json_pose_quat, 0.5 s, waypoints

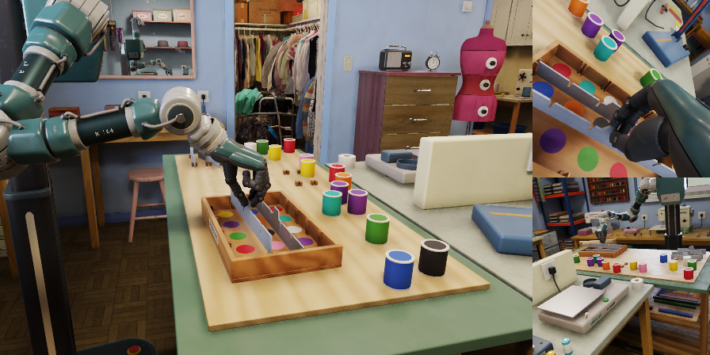R 327 -464 95, 11 1 -99, 99 -11 11, 0, tips 15 40 124, 23 53 125, 6 54 124, -10 43 56, -22 42 51. Base. Camera 44 -1166 369, 40 87 -29, 91 -41 1
{"arm": {"position": [0.327, -0.464, 0.095], "rotation": [0.033, 0.744, 0.666, 0.047], "gripper": 0.000, "thumb": [0.015, 0.040, 0.124], "index": [0.023, 0.053, 0.125], "middle": [0.006, 0.054, 0.124], "ring": [-0.010, 0.043, 0.056], "little": [-0.022, 0.042, 0.051]}, "base": [0.000, 0.000, 0.000]}

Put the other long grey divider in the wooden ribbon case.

{"arm": {"position": [0.327, -0.466, 0.072], "rotation": [0.028, 0.744, 0.666, 0.055], "thumb": [0.015, 0.052, 0.119], "index": [0.021, 0.045, 0.122], "middle": [0.006, 0.047, 0.121], "little": [-0.021, 0.041, 0.052]}}
